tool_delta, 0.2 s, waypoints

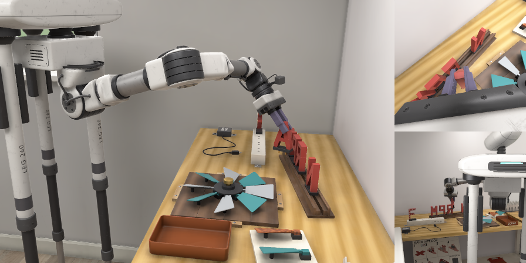R 282 362 1164, 51 76 -39, -61 0 -79, 18. Base. Camera 535, 0 31 95, 100 -1 0

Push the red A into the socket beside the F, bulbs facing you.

R478465481522500474483 B500500500
